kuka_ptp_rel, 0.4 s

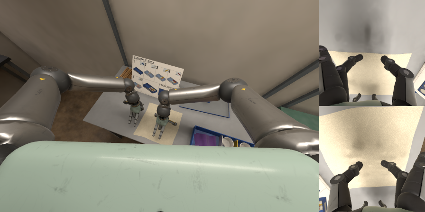R joints 65 12 -108 94 -68 -26 12, 378 -13 68, 1 1 -100, -93 37 0, 44, tips 0 -32 145, 23 103 129, 0 30 147, -23 102 129. L joints 73 32 -114 93 -57 -16 -52, 460 166 70, 1 -1 -100, 93 -38 1, 43, tips 0 31 145, 23 -101 130, 0 -30 147, -23 -102 129. Torso joints 916. Base. Camera 120 0 824, 47 2 -88, 3 -100 0

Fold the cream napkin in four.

R: PTP_REL {A1 0.00, A2 -0.12, A3 0.01, A4 -0.16, A5 -0.04, A6 0.06, A7 -0.01}
R: GRIP(44.2)
L: PTP_REL {A1 -0.01, A2 0.06, A3 -0.01, A4 -0.07, A5 0.07, A6 0.07, A7 -0.13}
L: GRIP(43.4)
SET_base({forward -11.4, left -63.7, turn_left -0.04})
